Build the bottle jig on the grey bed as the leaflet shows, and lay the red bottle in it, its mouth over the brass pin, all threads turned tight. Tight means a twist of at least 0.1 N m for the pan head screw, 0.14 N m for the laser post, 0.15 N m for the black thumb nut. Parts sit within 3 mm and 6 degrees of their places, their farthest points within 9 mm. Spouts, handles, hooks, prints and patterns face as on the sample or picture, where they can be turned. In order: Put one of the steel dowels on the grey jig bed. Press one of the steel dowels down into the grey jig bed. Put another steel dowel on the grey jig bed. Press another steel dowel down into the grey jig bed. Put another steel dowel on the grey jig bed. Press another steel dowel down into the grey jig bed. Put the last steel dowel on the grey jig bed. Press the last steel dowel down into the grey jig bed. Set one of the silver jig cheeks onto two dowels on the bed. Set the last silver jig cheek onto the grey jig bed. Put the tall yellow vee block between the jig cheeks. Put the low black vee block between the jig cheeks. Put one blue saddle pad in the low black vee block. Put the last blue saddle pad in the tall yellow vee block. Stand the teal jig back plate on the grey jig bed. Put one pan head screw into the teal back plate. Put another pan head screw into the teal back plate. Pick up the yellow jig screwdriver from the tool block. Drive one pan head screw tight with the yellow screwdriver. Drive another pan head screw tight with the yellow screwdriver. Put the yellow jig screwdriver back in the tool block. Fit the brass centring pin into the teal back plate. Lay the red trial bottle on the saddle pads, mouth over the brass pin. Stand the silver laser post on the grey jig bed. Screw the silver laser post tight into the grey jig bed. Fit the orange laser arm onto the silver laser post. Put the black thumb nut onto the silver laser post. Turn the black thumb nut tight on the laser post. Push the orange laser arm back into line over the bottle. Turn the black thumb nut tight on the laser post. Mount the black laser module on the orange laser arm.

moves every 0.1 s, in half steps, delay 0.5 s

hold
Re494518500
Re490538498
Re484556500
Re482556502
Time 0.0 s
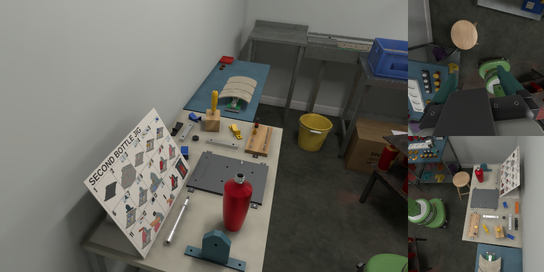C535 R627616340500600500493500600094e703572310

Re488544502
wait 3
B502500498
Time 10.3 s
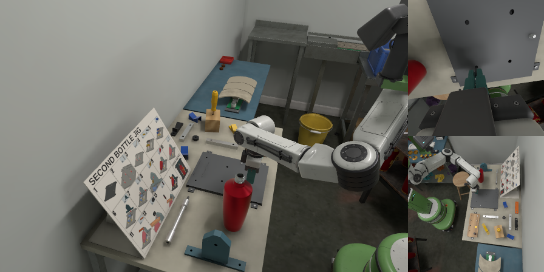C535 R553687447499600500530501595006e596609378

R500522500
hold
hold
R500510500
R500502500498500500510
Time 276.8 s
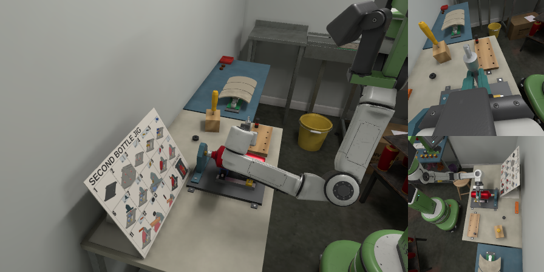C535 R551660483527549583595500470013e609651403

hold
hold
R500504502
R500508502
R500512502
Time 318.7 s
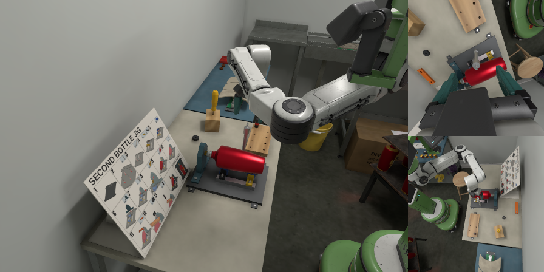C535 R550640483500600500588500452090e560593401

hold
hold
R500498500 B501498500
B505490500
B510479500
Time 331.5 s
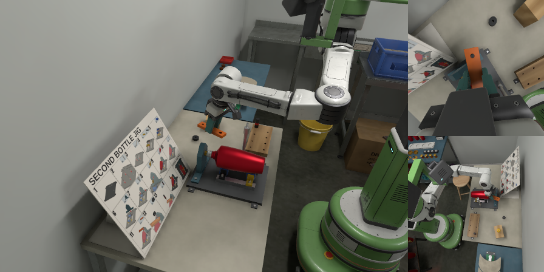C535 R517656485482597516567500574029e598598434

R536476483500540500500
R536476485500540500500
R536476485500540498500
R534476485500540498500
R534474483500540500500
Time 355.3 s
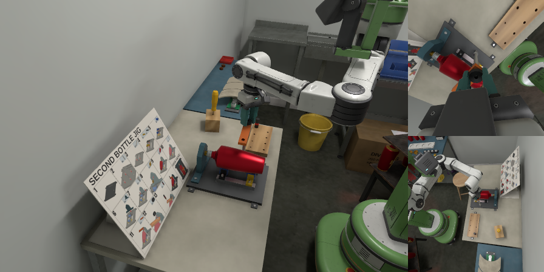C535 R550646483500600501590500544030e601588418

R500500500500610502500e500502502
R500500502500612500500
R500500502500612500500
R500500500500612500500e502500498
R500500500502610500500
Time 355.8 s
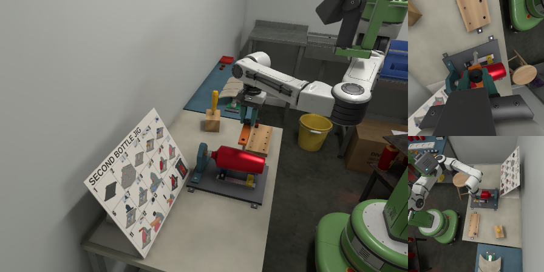C535 R550646483500600500585500447030e601588418

R500500500500610500500e502508500
R500500500500604500510
R500500500500568500500
hold
hold
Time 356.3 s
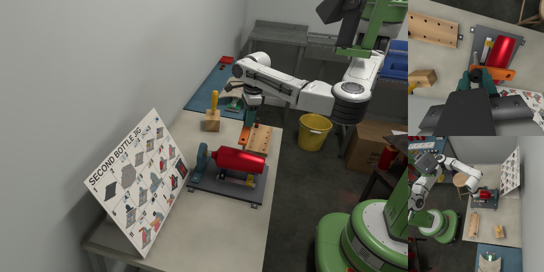C535 R550646483500600500500500400030e601588418

hold
hold
R502500500500454500500
R502500500500408500500
R500500500500388500500e502518502
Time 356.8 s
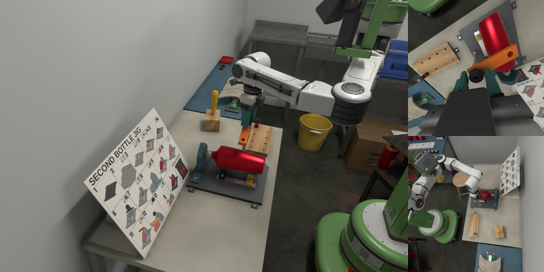C535 R550647483500600500444500417040e601588418

R500498502500388500500
R500498502500388500500e502514500
R500500502500388500500
R500500500500386500500
R500500500500386500500
R500500500500386500500e504524504
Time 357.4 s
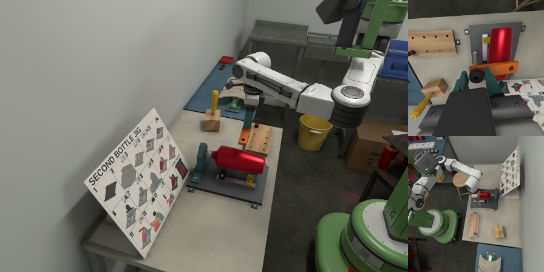C535 R550647483500600500493500400040e602591418

R500498500500388500500
R502500500500388500500e500492498
R500500500500386500500e498484496
R500498498500386500500
R500500500500388500500e500502500
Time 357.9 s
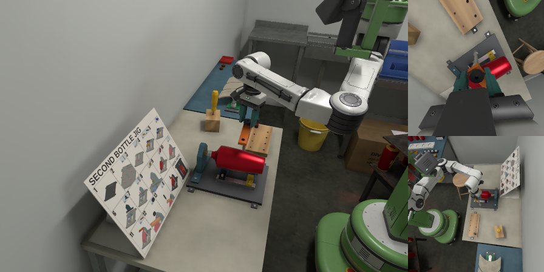C535 R550647483500600500582500442040e602596419

R502500500500388500500e498492500
R500498500500386500500e500500500
R500500502500386500500
R500500500500386500500e498494500
R500500500500388500500e498486496
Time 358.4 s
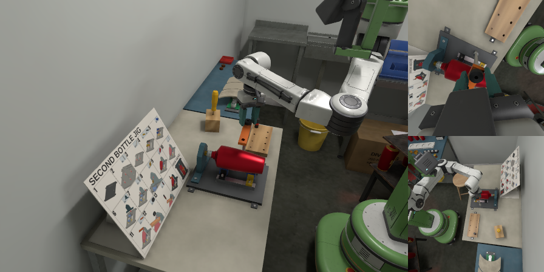C535 R550646483500600500592500540040e602598419

R500498498502386500500
R500500502502386500500e502516504
R502500500500386500500e500492498
R500498500500388500500e498490498
R500498500500388500500
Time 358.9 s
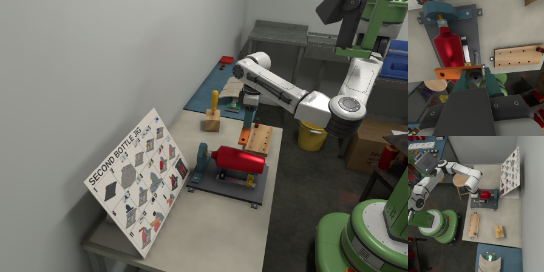C535 R550647483500600500513500599040e602598420

R500500500502386500500e500494500
R502500500500386500500e500486496
R502498498500386500500
R500500502502396500500e502522506
R500500500500434500500
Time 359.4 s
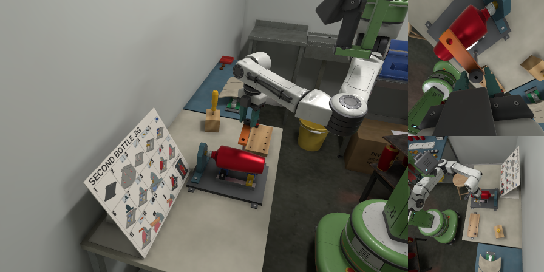C535 R550646483500600500422500562040e602597419

R500500500500474500500
hold
R500498500500500500461
hold
hold
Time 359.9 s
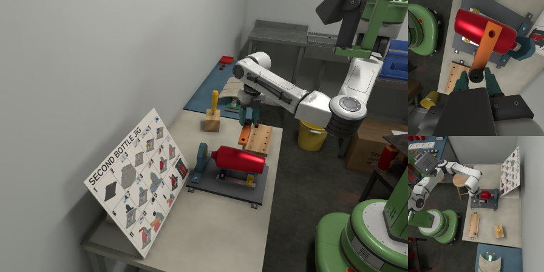C535 R550647483500600500406500467040e603599420

hold
hold
hold
R500500500500508500500
R500500500500546500500
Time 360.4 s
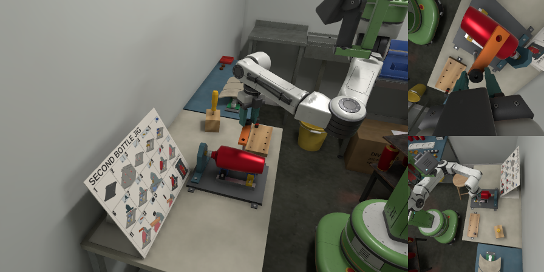C535 R550646483500600500410500456036e603600420

R500500500500586500500e498478494
R500500500500608500500
R500500500500612500500
R500500500500614500500e498474494
R500500500500614500500
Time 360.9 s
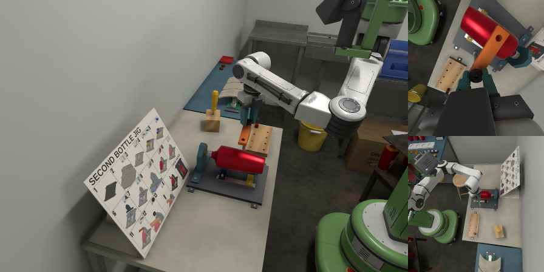C535 R550646483500600500409500458030e603600420

R500500500500614500500
R500500500500614500500e498478496
R500500500500614500500
R500500500500612502500
R500500500500612502500
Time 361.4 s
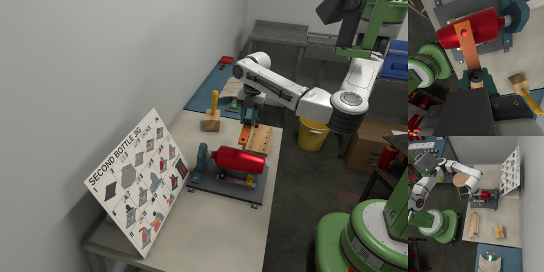C535 R550646483500600500411500546030e602594419

R500500500500614500500
R500500500500614500500
R500500500500614500500e500502500
R500500500500614500500
R500500502500614502500
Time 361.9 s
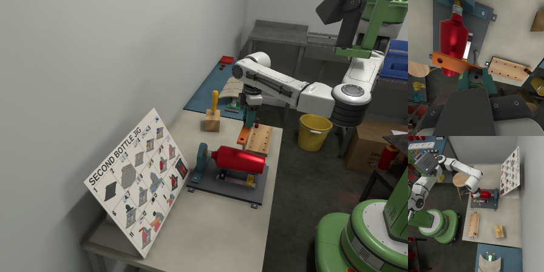C535 R550647483500600500494500600030e602589418

R500500502500614502500e500506502
R500500500500614500500
R500500500500612500500
R500500500500612502500
R500500500500614502500e502504500
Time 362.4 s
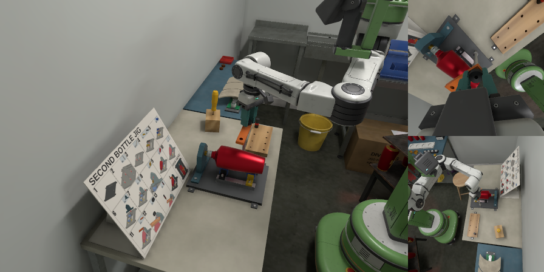C535 R550647483500600500582500557030e601588418

R500500500500614500500
R500500500500614500500
R500500500500614500500e500502500
R500500500500614500500
R500500500500612500500
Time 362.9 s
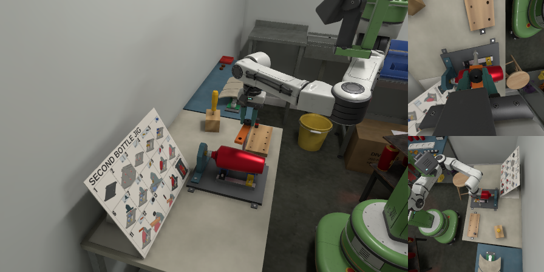C535 R550647483500600500591500459029e601587418

R500500500500612500500e502502498
R500500500500606500510
R500500500500568500500
R500500500500526500500
hold
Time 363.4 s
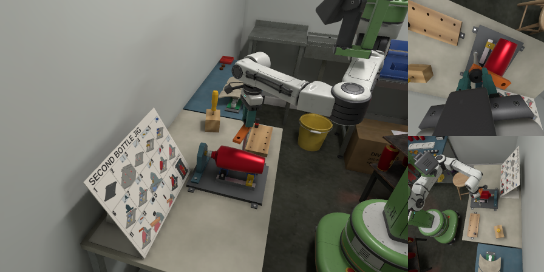C535 R550647483500600500511500401029e601588418

hold
R502500502500500500500
hold
hold
hold
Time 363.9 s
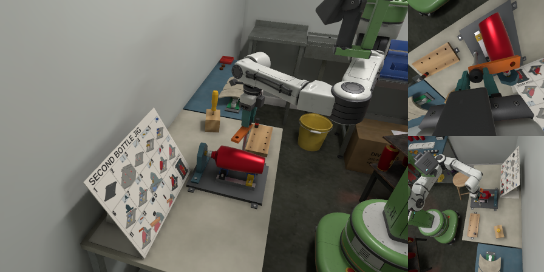C535 R550647483500600500444500417038e601587418

R500498500500454500500
R500498500500408500500
R500500498500388500500
R500500500500388500500
R500500500500388500500e502516502
R500500500500388500500
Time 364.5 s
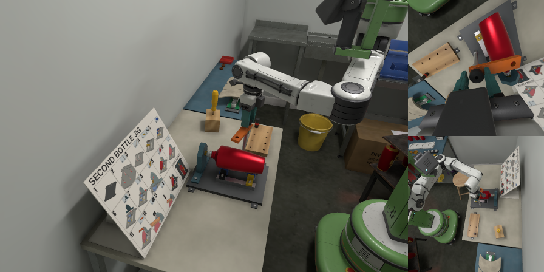C535 R550647483500600500444500417039e601587418

R500498500500386500500
R500498500500386500500
R500500500500386500500e502520506
R500500500500388500500
R500500502500388500500e498494500
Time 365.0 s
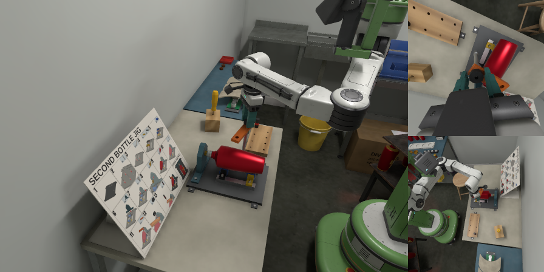C535 R550647483500600500533500405039e602593418

R502500500500386500500e496488500
R502498500500386500500
R500500500500386500500e500512504
R500500500500388498500e496490500
R500498500500388498500
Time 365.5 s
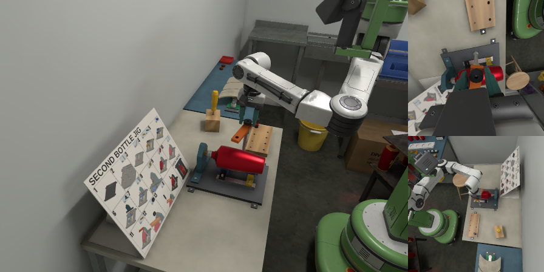C535 R550647483500600501598500479039e603598419

R500500500500386500500e500512504
R500500500500386500500e500494498
R500498500500388500500e500484494
R500498500500388500500
R500500502500386500500e502514502
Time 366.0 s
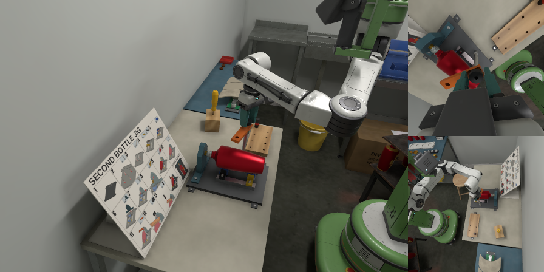C535 R550647483500600500568500573039e602598419

R502500500500386500500e500494498
R502500500500386500500e500494498
R500500500500386500500
R500500500502388500500e500496500
R500498500502388500500e500486496
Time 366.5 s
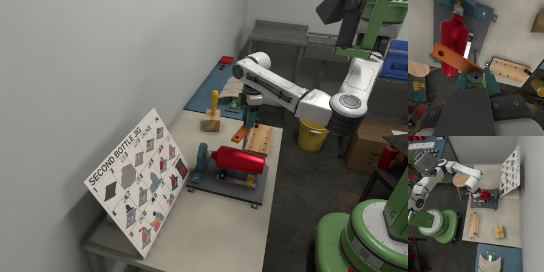C535 R550647483500600500473500596039e602598419

R500498498500386500500
R500500500500394500500
R502500500500432500500
Re500500500
R500500500
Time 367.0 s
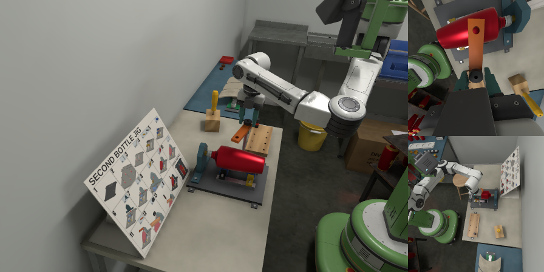C535 R550647483500600500404500526039e602598420

R500500500500500500461
hold
hold
hold
hold
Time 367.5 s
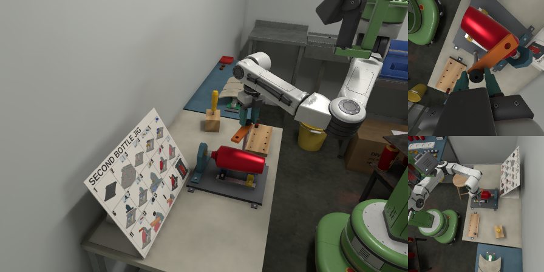C535 R550647483500600500410500457039e603600420

hold
R500498500500508500500
R500498500500546500500
R500498500500588500500e496476496
R500498500500608500500
R500498500500612500500
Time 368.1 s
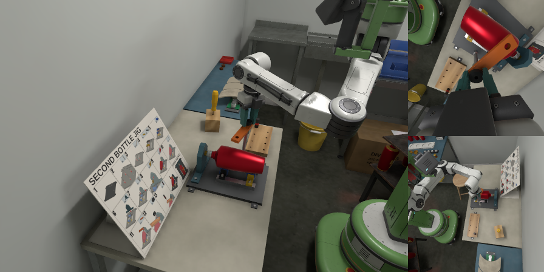C535 R550647483500600500410500456031e603600420

R500498500500614500500e498476494
R500498500500614502500
R500498500500614502500e498476496
R500498500500614500500
R500498500500614502500e498478498
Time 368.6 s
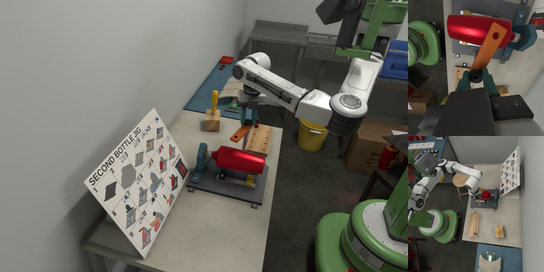C535 R550647483500600500400500507031e602597419

R500498500500612502500
R500498500500612500500
R500498502500614500500
R500498500500614500500
R500498500500614500500e502504498
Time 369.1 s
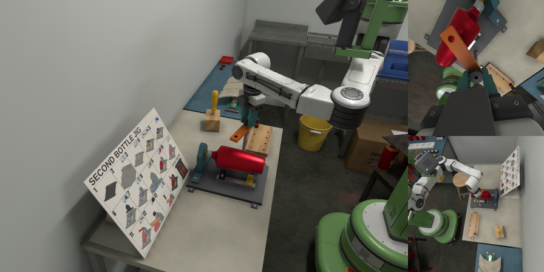C535 R550647483500600500455500589031e602591418

R500498500500614500500
R500498500500614500500
R500498500500612500500e500500500
R500498500500612500500
R500498500500614500500e502502498
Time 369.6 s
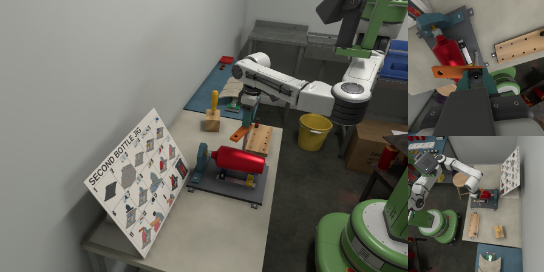C535 R550647483500600500553500585031e601587418

R500498500500614500500
R500498500500614500500
R500498500500614500500e500500500
R500498500500614500500
R500498500500612500500e502508500
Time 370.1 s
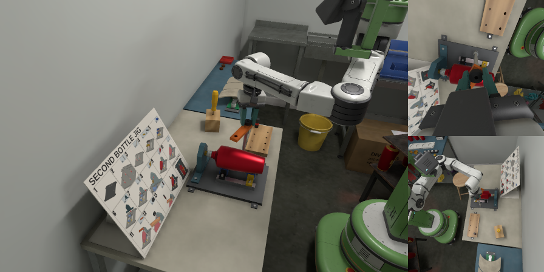C535 R550647483500600500600500498031e601588418

R500498500500612500500
R500498500500614500500
R500498500500614500500e500500500
R500498500500606500510
R500498500500568500508
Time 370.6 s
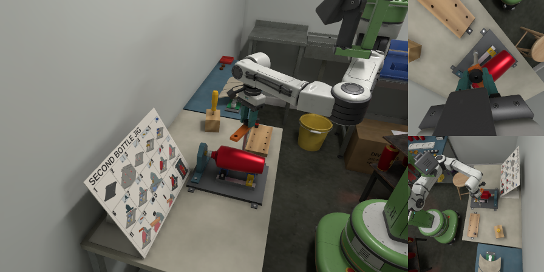C535 R550647483500600500550500413031e601588418

R500498500500526500500
hold
hold
hold
hold
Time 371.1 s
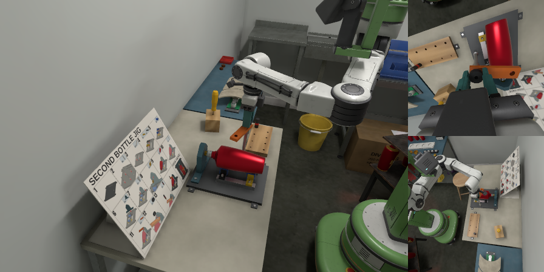C535 R550647483500600500453500412031e601588418

hold
R502500500500458500500
R502500500500414500500
R500500500500394500500e502518502
R500500502500394500500
R500498502500394500500
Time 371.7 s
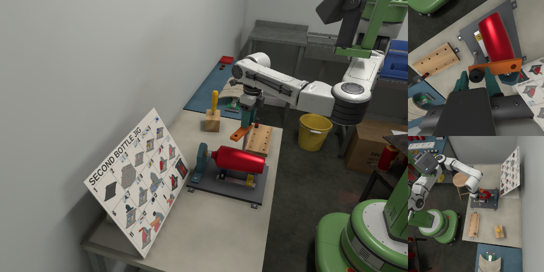C535 R550647483500600500443500418039e601588418

R500500500500394500500e502516502
R500500500500394500500
R498500496500400500500
R488508484500436500500
R479516467500474500500
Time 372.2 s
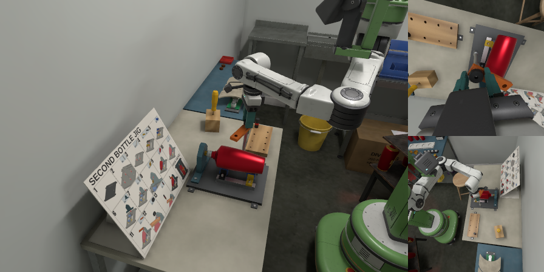C535 R550647483500600500518500402039e602592418

R475516459500492500500
R477510457500494500500
R485506462500490500500
R493502468500486500500e514494490
R503500480500478500500
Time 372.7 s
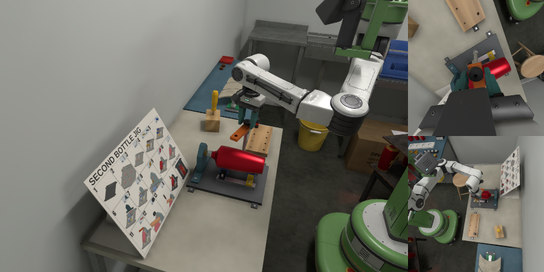C535 R548648480500600500581500441039e603597419

R510498488498470500500
R512498494498472500500
R510498496500478500500
R508500498500486500500
R506500500500492500500
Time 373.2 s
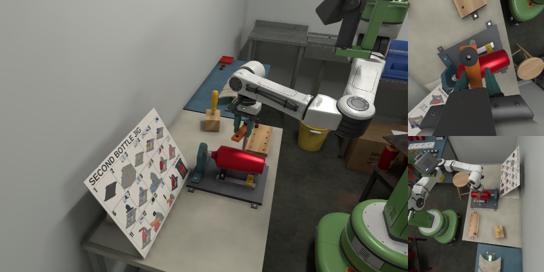C535 R544650471500600501586500450039e606597417

hold
R502500500500498500500
hold
hold
R500498500
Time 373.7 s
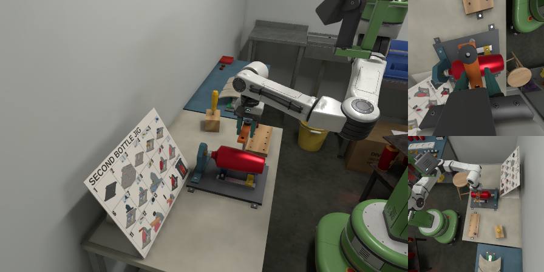C535 R547650469500600500595500468039e609598416

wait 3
R502498514500498500500
R503496530500492500500
R507490544500482500500
R513486550500472500500
R515486546500472500500
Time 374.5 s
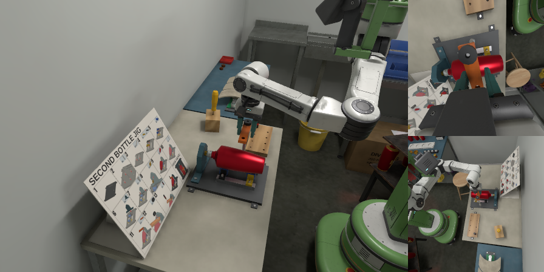C535 R547650469500600500595500469039e609598416

R513488538500478500500
R507492522500486500500
hold
hold
hold
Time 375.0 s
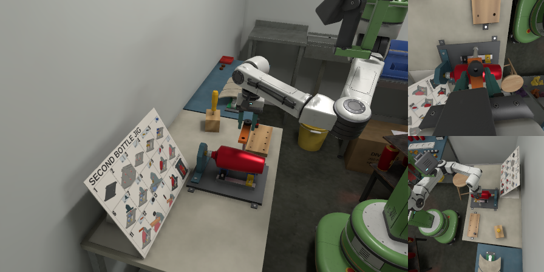C535 R549648479500600500599500484039e605599418

R500500500500456500500e498476494
R500500500500410500500e498476494
R500498500500390500500
R500500500502388500500e502504500
R500500500500388500500e500494498
R500500498500388500500
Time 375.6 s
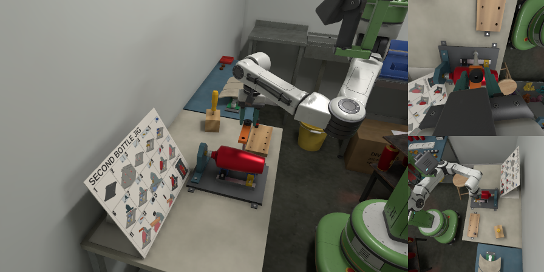C535 R550647483500600500600500492039e603600420

R500500502500388500500e500508502
R502500500500388500500e498488498
R502498500500388500500e498488498
R500498500500388500500
R500500502502388500500e500506502
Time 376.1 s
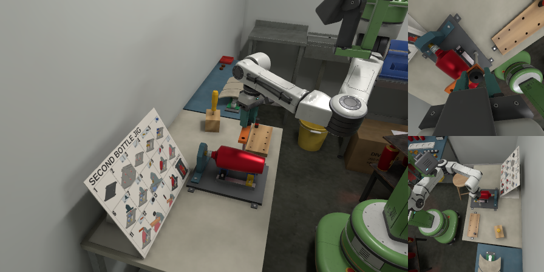C535 R550647483500600500566500575039e602597419

R500500500500388500500e500494498
R500498498500388500500e500500500
R500500500500388500500e502506500
R502500500500388500500e500492498
R502498500500388500500e500494498
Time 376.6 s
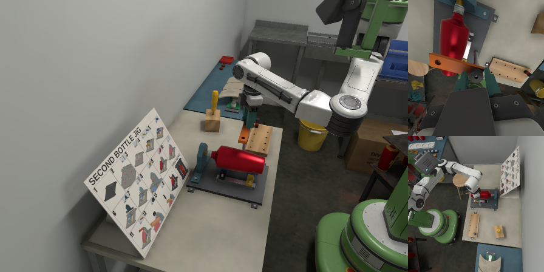C535 R550647483500600500471500596039e602598420

R500500500500388500500
R500500500502396500500e504524506
R500498500500434500500
R500498500500474500500
hold
